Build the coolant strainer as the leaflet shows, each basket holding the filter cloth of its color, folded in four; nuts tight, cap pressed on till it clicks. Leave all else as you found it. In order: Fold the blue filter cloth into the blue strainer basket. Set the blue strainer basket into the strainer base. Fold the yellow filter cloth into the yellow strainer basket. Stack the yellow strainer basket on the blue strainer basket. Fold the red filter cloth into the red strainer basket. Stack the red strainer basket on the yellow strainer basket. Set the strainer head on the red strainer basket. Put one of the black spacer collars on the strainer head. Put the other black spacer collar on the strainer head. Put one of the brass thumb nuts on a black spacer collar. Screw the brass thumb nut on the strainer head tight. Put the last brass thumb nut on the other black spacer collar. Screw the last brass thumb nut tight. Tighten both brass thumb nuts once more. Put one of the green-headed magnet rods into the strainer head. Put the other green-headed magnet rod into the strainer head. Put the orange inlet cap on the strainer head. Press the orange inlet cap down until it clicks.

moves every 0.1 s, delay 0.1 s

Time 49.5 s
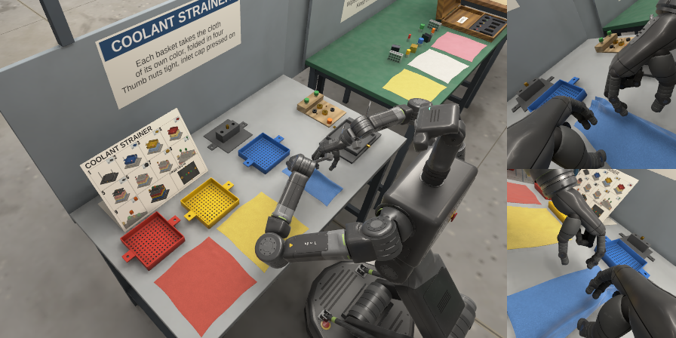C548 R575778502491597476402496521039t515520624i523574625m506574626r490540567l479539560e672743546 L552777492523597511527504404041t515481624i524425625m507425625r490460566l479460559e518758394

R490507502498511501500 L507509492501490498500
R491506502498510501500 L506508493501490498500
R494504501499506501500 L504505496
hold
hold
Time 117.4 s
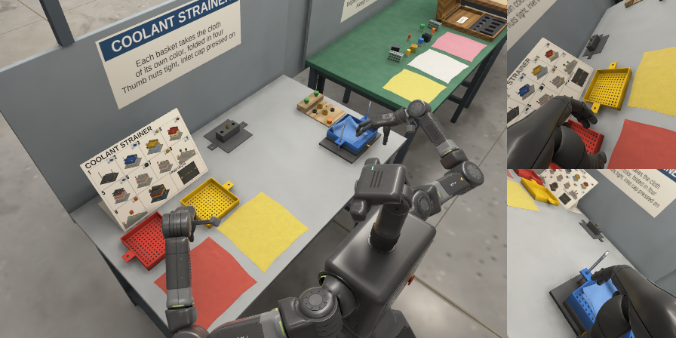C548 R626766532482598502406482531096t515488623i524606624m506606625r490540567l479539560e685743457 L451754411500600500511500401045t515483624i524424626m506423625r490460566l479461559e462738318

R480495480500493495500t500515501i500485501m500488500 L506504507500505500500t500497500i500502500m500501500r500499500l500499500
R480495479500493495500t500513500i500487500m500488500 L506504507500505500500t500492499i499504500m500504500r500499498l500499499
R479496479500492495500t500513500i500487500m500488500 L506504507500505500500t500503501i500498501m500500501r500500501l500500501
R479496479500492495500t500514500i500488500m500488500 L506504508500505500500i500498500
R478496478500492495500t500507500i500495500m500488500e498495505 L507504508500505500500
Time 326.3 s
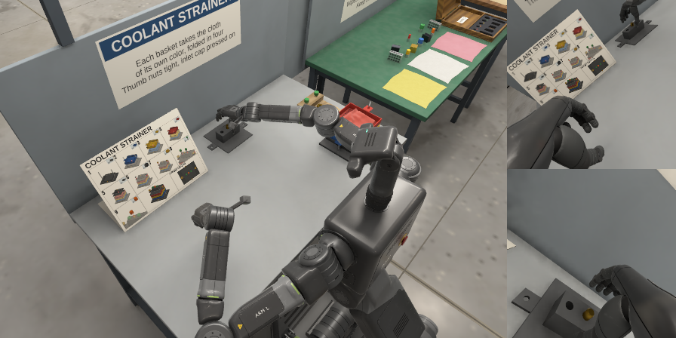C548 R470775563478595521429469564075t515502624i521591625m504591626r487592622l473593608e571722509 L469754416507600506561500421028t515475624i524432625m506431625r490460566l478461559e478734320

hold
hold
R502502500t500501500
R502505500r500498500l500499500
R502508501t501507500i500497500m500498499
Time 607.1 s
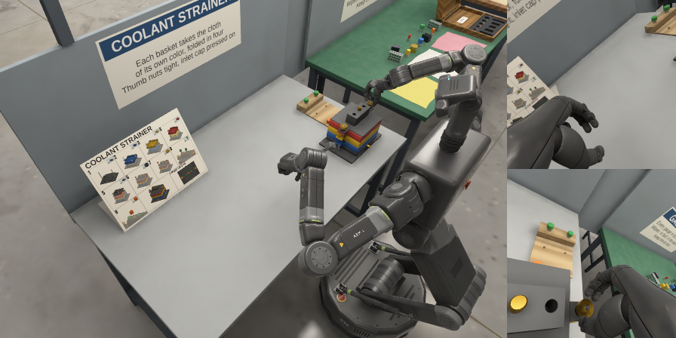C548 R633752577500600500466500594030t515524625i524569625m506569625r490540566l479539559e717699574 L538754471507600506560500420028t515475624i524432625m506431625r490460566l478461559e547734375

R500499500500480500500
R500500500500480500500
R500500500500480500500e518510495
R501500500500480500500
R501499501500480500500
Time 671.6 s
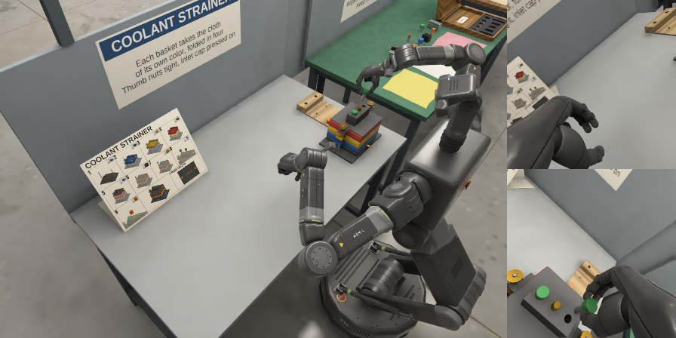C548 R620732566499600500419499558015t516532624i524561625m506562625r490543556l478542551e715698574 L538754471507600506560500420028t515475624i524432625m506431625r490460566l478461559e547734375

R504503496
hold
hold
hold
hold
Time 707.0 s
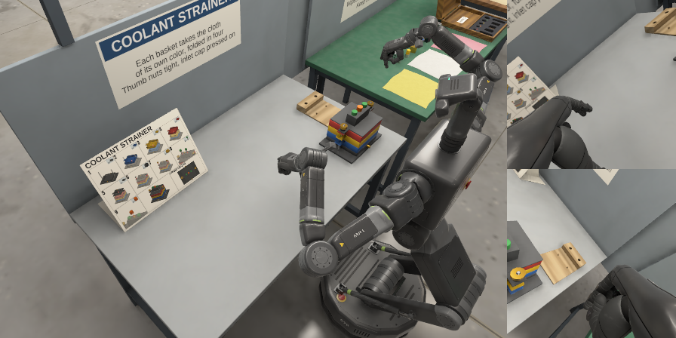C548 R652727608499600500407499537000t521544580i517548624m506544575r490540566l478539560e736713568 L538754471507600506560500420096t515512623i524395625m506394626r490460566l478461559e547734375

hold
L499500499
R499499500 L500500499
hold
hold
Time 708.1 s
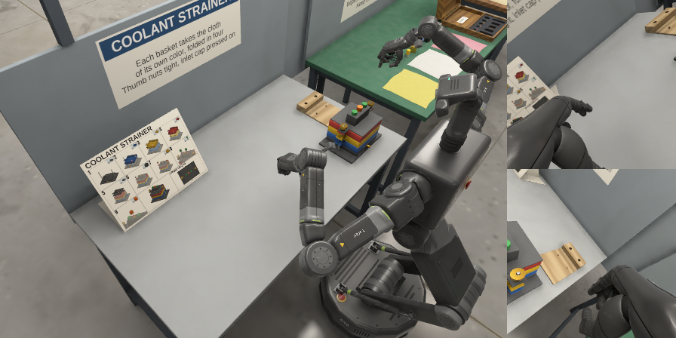C548 R651727608499600500407499537035t517522621i517584629m504560613r489544600l477537582e736713568 L538754471507600506560500420096t515512623i524395625m506394626r490460566l478461559e547733375

Rt499477498i503516496m500530504l495558510
Rm500514500r500521499l498534494
Rr500507498l501512494
hold
hold
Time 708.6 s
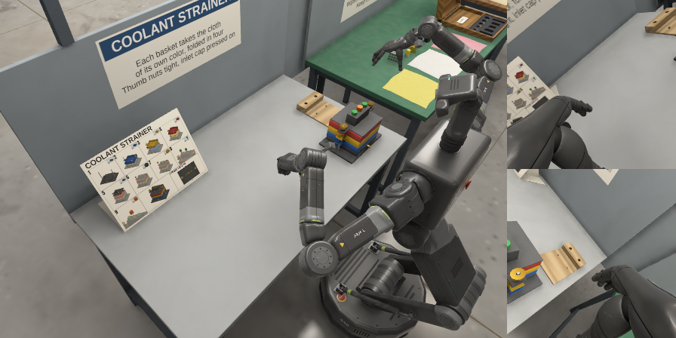C548 R651727608499600500407499537096t515488623i521606624m503605626r487605622l472602603e736713568 L538754471507600506560500420096t515512623i524395625m506394626r490460566l478461559e547733375

hold
Rr500501500
hold
hold
hold
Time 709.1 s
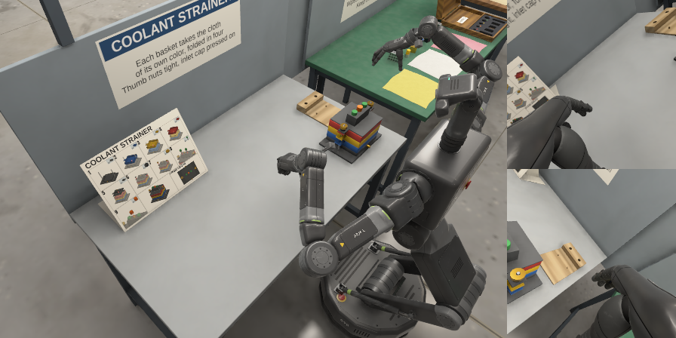C548 R651727608499600500407499537096t515488623i521606624m503606626r487607621l473602603e736713568 L538754471507600506560500420096t515512623i524395625m506394626r490460566l478461559e547733375

hold
hold
hold
hold
hold
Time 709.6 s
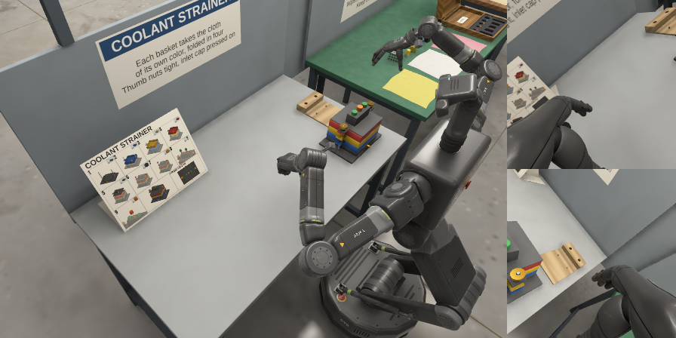C548 R651727608499600500407499537096t515488623i521606624m503606626r487607621l473602603e736713568 L538754471507600506560500420096t515512623i524395625m506394626r490460566l478461559e547733375

done
